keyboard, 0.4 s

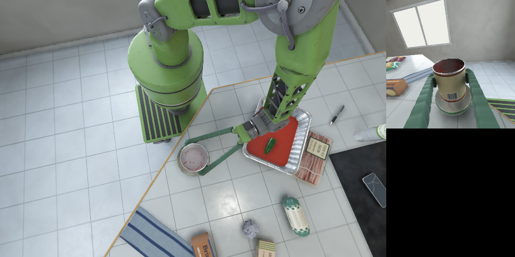R 8 612 28, -87 29 -41, -43 0 90, 100. Camera 769, 0 97 23, 100 0 0

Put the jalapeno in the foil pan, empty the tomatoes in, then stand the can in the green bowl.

> a3 f31 s3 x12
